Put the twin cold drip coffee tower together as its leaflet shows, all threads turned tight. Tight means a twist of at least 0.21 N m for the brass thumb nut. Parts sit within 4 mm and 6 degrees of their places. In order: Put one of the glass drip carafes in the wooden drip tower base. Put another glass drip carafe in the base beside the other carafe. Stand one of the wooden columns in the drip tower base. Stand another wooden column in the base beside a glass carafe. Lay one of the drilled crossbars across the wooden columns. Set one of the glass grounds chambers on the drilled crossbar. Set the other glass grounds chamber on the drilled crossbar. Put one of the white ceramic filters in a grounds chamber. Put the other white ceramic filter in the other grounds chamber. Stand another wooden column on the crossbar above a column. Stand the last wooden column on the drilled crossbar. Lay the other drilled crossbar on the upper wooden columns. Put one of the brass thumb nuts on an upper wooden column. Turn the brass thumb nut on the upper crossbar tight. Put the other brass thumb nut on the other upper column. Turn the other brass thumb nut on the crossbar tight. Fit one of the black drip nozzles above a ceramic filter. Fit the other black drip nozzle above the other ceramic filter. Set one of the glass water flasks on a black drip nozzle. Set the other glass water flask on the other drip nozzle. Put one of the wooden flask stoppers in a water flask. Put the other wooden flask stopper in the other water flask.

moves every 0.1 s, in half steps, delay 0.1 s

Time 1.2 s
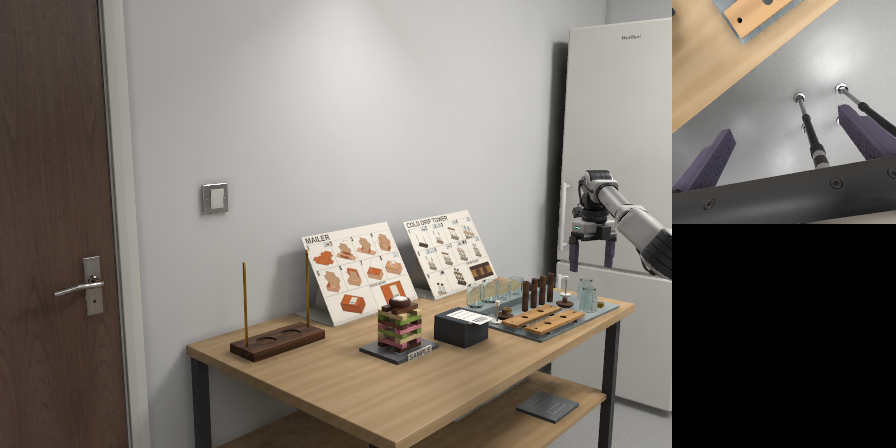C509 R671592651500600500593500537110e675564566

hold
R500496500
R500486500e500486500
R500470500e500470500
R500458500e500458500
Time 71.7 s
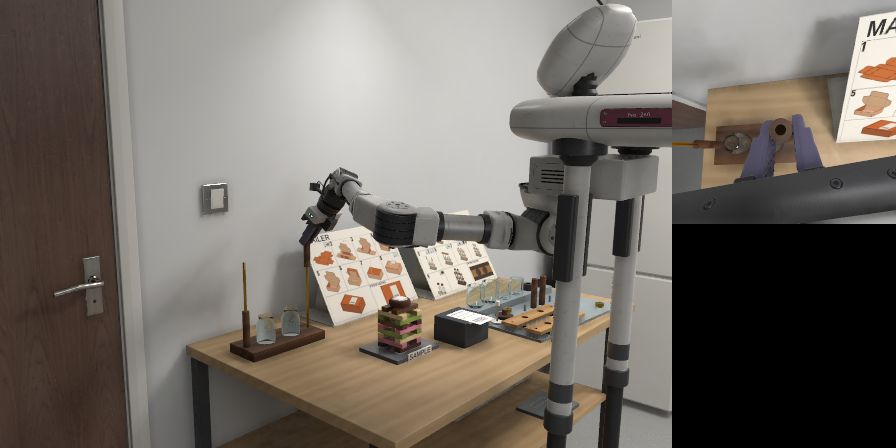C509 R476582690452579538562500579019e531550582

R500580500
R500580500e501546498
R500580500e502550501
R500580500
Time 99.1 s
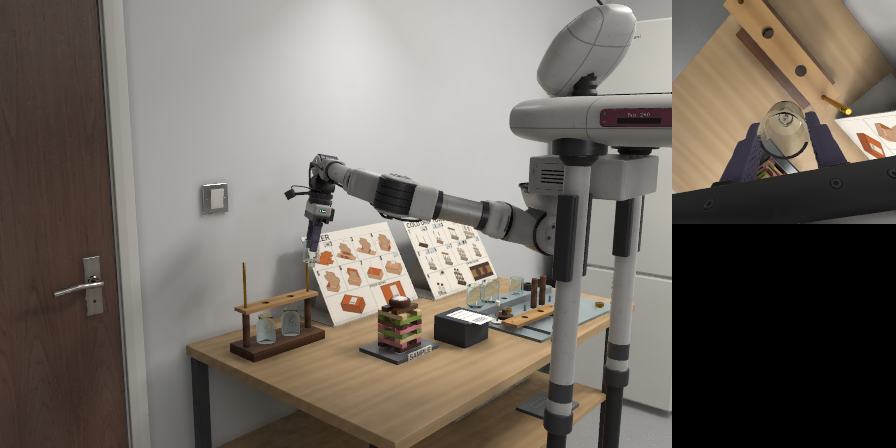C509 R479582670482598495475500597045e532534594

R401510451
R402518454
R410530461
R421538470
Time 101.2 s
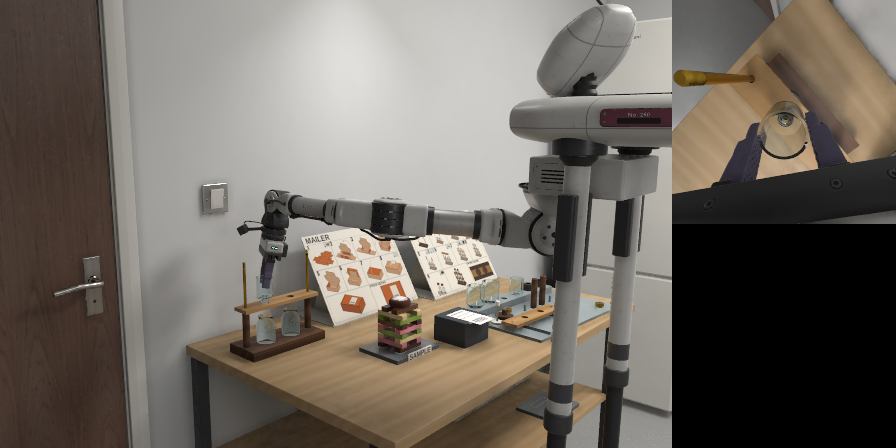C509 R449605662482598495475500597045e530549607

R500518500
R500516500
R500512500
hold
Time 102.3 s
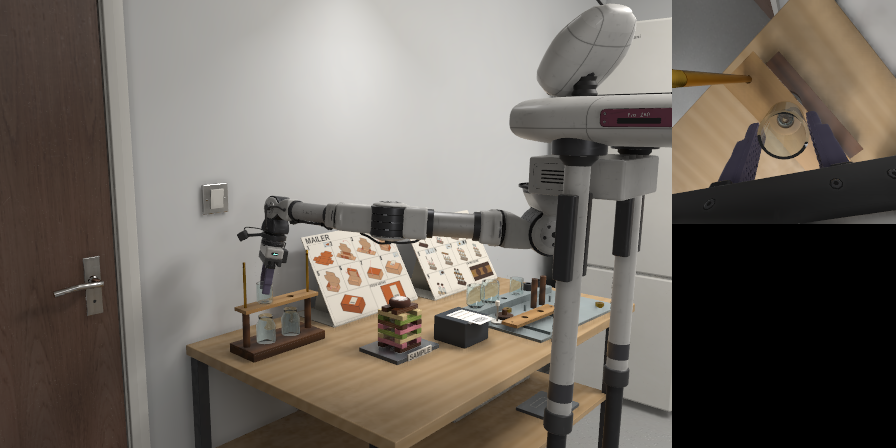C509 R449609662482598495475500597054e530551607

hold
hold
R500486500
R500468500
R502454501
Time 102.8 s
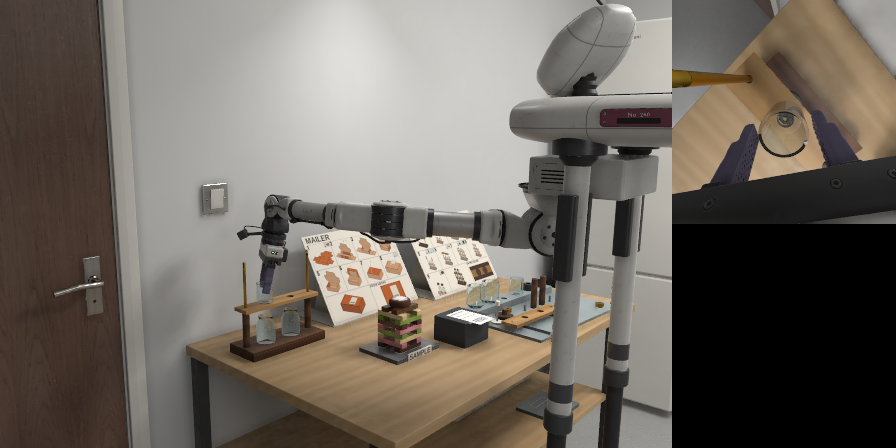C509 R449607662482598495475500597057e530551607

R504450501
R514458503
R529470508
R556474516
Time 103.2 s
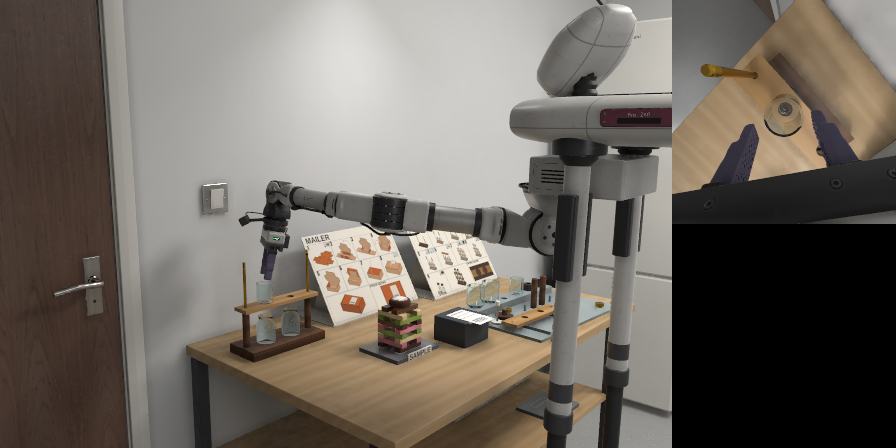C509 R451598663481598495475500597057e531546607

R581470524501498498500e501482451
R598468529e502482453
R606470532501498496500e502482462
R608474533
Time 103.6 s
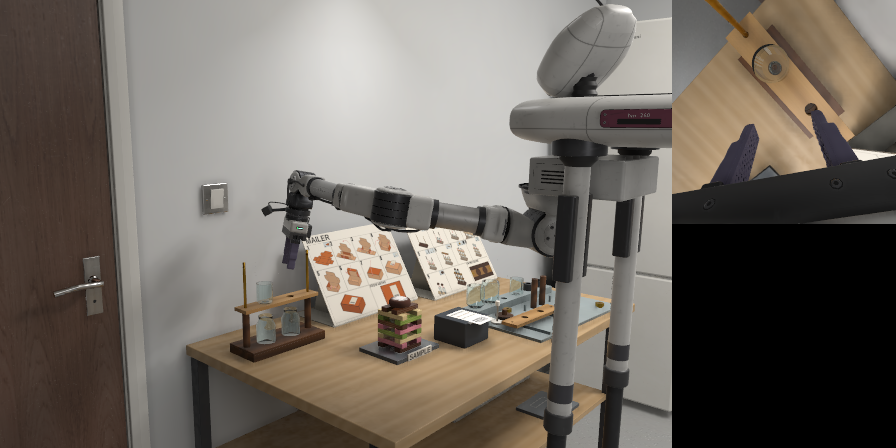C509 R469592668481598495475500597057e531542597

R609476533501498496503
R609480535500498496500
R610482538500498494500
R609486540
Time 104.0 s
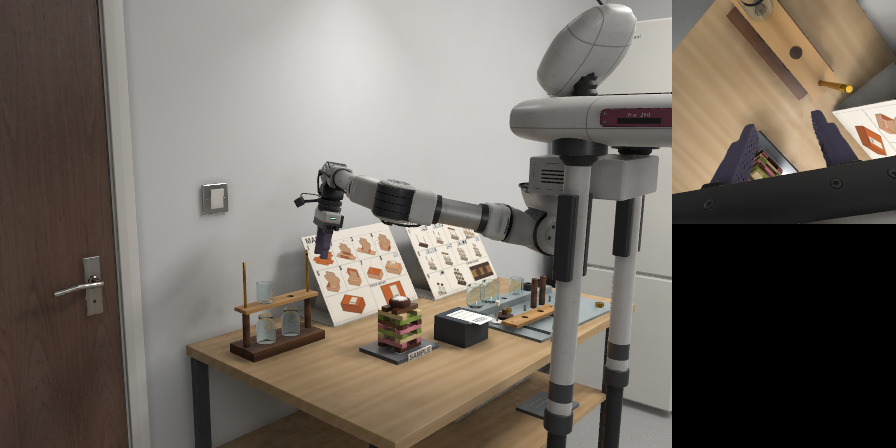C509 R491587676483599496473500596057e531538593

R609490540501498496500
R610494542501498496500
R608500543500498496500
R606506547500498496500
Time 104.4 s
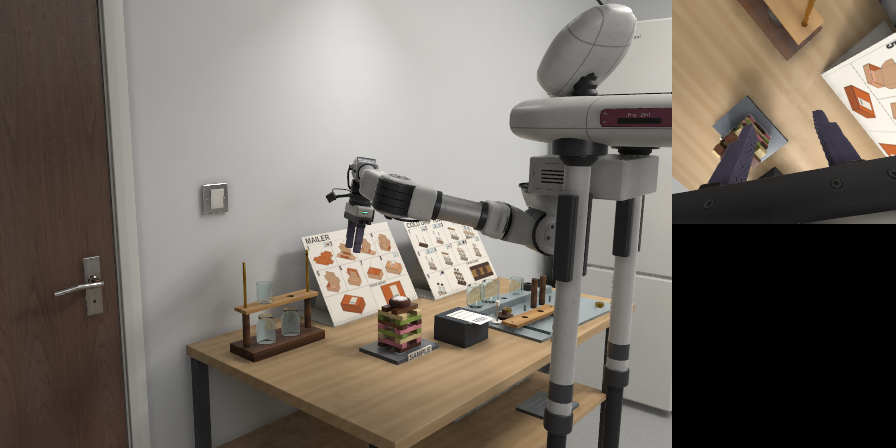C509 R514585685485599496472499596060e532535596

R605512551501498496500
R602518552502498494500
R600526551
R597532554500498496500e506518565
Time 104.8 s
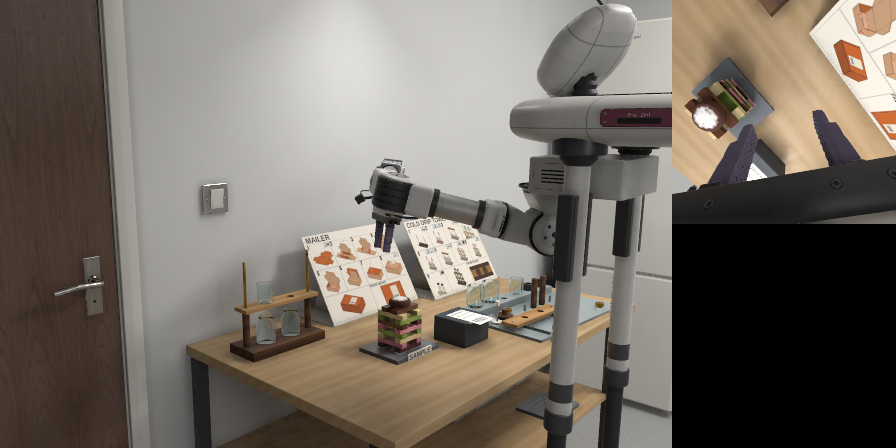C509 R536587695488599497471500596060e532535606

R596534556501498496500e510520571
R596530556501498496500e514520572
R597524554501498496500e519516575
R599522553501498496500e524512574
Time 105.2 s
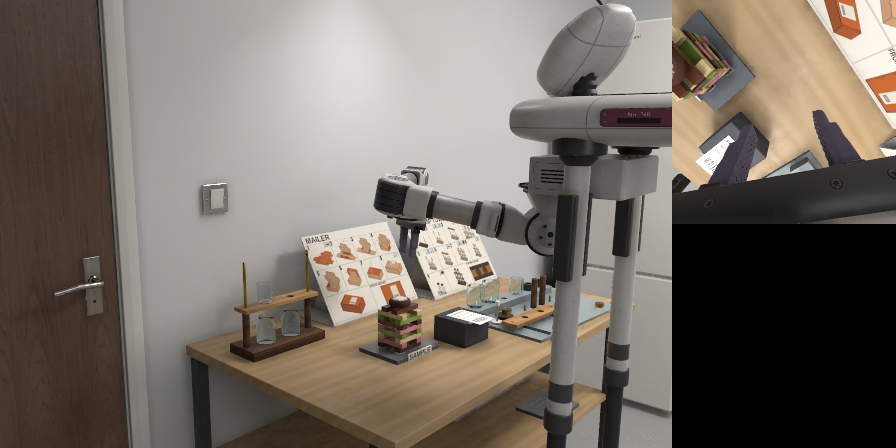C509 R556594707490599497469500595060e534538621

R601524554501498496500
R600524556501498496500
R599524555501498496500
R598524552501498496500
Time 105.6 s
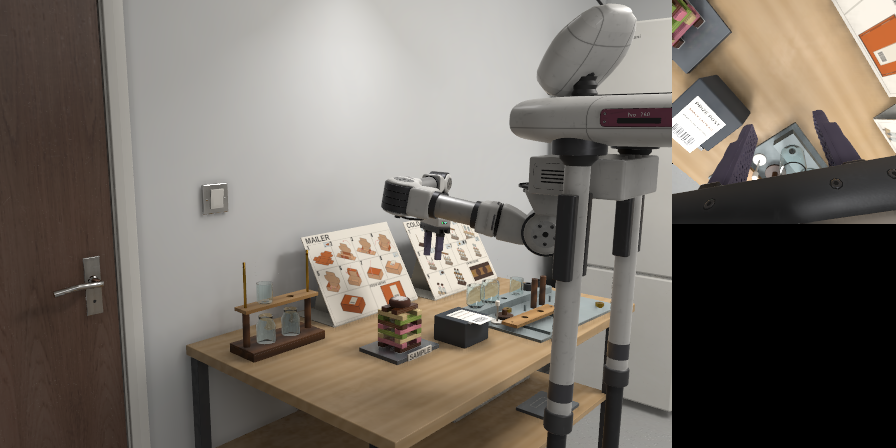C509 R577599719493600497468500595060e540541637

R599524553
R599526553501498496500
R599526555
R597526554501498496500
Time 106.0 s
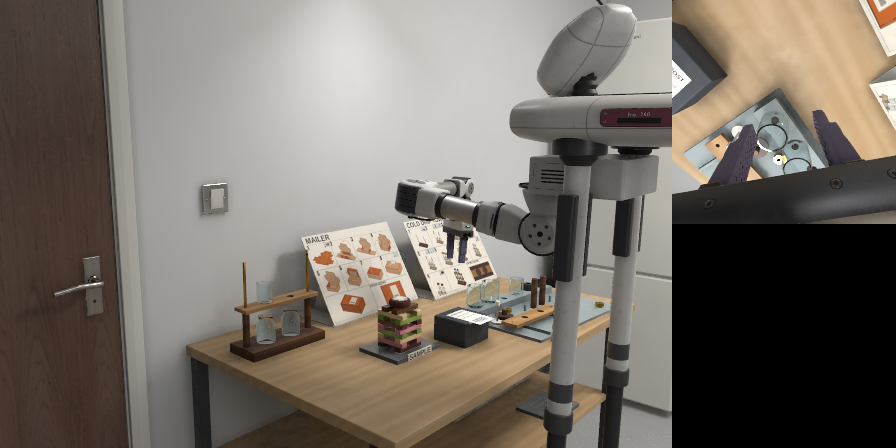C509 R598605731495600498466501594060e551544654

R599526555503498497500
R599528553503498497500
R599528553
R597528554501498496500
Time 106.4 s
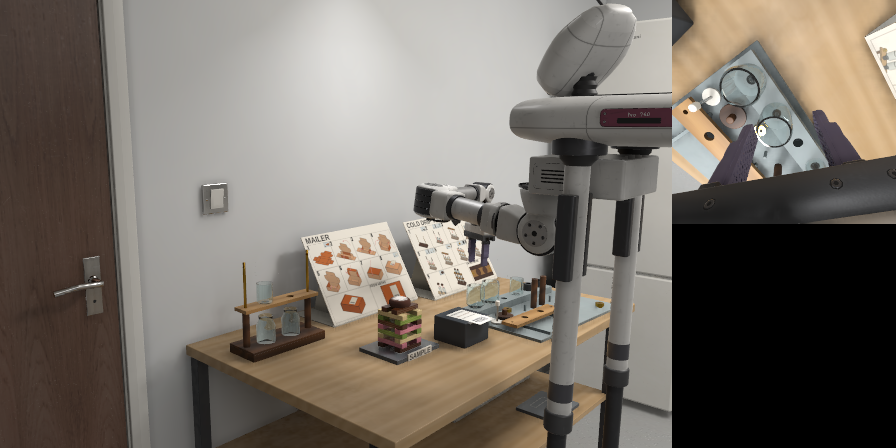C509 R619610743497600498465500594060e565548668

R597528554501498496500
R597528554501498496500
R598530552503498497500
R594530551503498497500
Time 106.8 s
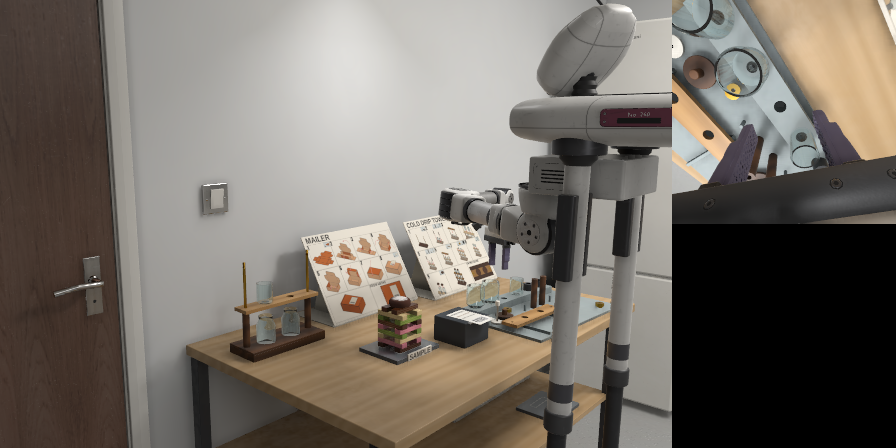C509 R639617754500600498463501593060e584552680

R586530548
R563524536
R538516524
R514508512
